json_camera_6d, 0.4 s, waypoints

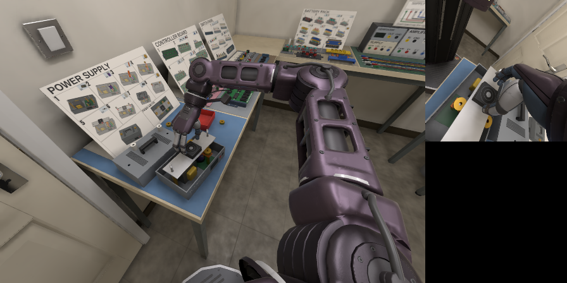R -68 6 491, 0 70 72, -57 59 -58, 55, tips 13 6 104, 20 73 106, 5 73 105, -8 34 55, -18 32 50. Base. Head -31 46. Camera 483, 0 -70 -72
{"arm": {"position": [-0.068, 0.006, 0.491], "rotation": [0.825, 0.407, -0.392, -0.565, 0.591, -0.575], "gripper": 0.055, "thumb": [0.013, 0.006, 0.104], "index": [0.020, 0.073, 0.106], "middle": [0.005, 0.073, 0.105], "ring": [-0.008, 0.034, 0.055], "little": [-0.018, 0.032, 0.050]}, "base": [0.000, 0.000, 0.000], "head": [-0.537, 0.798]}

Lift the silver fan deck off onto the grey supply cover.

{"arm": {"position": [-0.067, 0.023, 0.508], "rotation": [0.831, 0.398, -0.389, -0.557, 0.594, -0.581], "gripper": 0.055, "thumb": [0.013, 0.006, 0.104], "index": [0.020, 0.073, 0.106], "middle": [0.005, 0.073, 0.105], "ring": [-0.008, 0.034, 0.055], "little": [-0.018, 0.032, 0.050]}, "base": [0.000, 0.000, 0.000], "head": [-0.537, 0.798]}
